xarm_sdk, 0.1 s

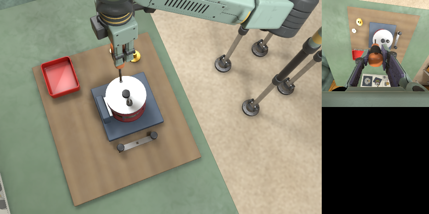R 810 35 1073, 1 0 -100, 2 100 0, 31. Base. Camera 941 377 1752, -21 -25 -95, -88 48 7
arm.set_servo_cartesian([810.1, 34.9, 1073.1, -179.9, 0.3, 178.8])
arm.set_gripper_position(220)
base.move(0.0, 0.0, 0.0)

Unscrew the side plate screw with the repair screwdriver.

arm.set_servo_cartesian([811.5, 33.5, 1069.0, -179.6, -0.1, 207.8])
arm.set_gripper_position(0)
base.move(0.1, 0.2, 0.0)
